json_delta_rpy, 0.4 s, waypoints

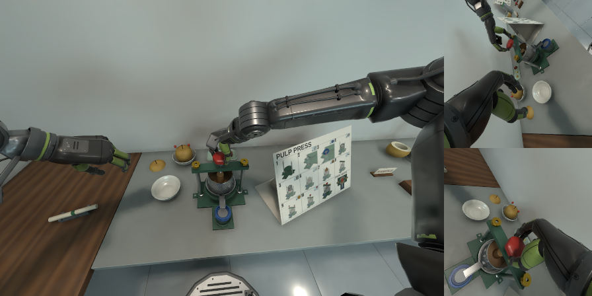R 461 -29 251, 0 0 -100, 84 55 0, 44, tips 15 17 124, 24 76 126, 6 76 126, -10 42 56, -22 42 51. L 399 285 291, 33 9 -94, -26 97 0, 42, tips 16 -18 124, 24 -75 125, 7 -75 125, -10 -40 66, -22 -39 60. Base. Camera 105 -4 624, 73 -6 -68, -8 -100 0

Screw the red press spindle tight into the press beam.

{"right": {"position": {"x": 0.3, "y": -1.3, "z": -1.3}, "rotation": {"roll": -0.6, "pitch": -0.1, "yaw": -47.6}, "grip": 0.31, "thumb": {"thumb_x": 1.9, "thumb_y": 17.7, "thumb_z": -3.1}, "index": {"index_x": -1.1, "index_y": -9.7, "index_z": -1.4}, "middle": {"middle_x": 0.6, "middle_y": -10.7, "middle_z": -3.2}, "ring": {"ring_x": -0.2, "ring_y": 0.2, "ring_z": -0.2}, "little": {"little_x": 0.4, "little_y": 0.0, "little_z": -0.1}}, "left": {"position": {"x": -0.1, "y": 0.0, "z": 0.5}, "rotation": {"roll": -0.3, "pitch": -0.1, "yaw": 0.0}, "thumb": {"thumb_x": 0.7, "thumb_y": 0.7, "thumb_z": 0.0}, "index": {"index_x": 0.0, "index_y": -0.1, "index_z": 0.0}, "middle": {"middle_x": -0.5, "middle_y": -0.5, "middle_z": 0.0}, "ring": {"ring_x": -0.2, "ring_y": 0.1, "ring_z": -0.7}, "little": {"little_x": 0.2, "little_y": -0.1, "little_z": 0.0}}, "base": {"forward": 0.1, "left": -0.2, "turn_left": 0.0}}
